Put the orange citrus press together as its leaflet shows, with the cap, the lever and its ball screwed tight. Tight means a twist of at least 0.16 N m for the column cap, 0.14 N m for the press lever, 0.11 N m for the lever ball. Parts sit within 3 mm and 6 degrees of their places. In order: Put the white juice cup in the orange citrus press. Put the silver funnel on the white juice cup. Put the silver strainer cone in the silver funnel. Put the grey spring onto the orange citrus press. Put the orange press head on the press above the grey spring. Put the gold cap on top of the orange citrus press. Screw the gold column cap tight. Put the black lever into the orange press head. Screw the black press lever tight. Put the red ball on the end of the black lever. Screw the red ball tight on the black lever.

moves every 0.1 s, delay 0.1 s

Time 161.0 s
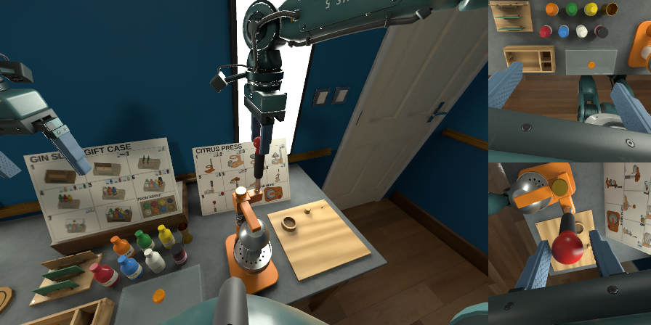C537 R514548334500600500473500596048e572482287 L420545305500600500600500505110e375520253

R503474498
R511479495
R522486490e523498492
R533493485e536502490
R542498481e544505485
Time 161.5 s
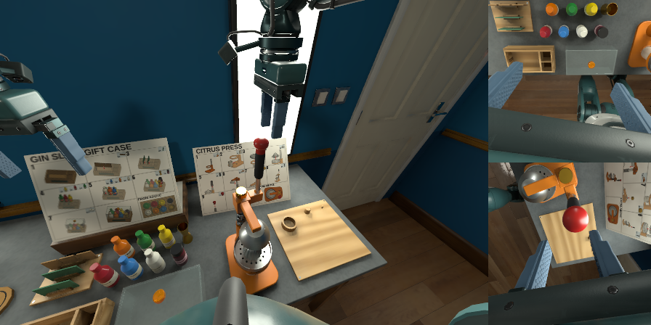C537 R525538329500600500473500596048e582480282 L420545305500600500600500505110e375520253

R545501478e549511485
R544503479e548516485
R540504482e542519488
R532505485e533518490
R520504490
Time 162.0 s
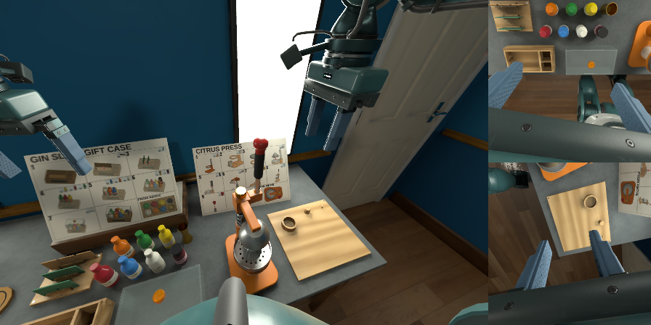C537 R545540319500600501473499596048e606489274 L420545305500600500600500505110e374520253

R508501496
R501500499
hold
hold
hold
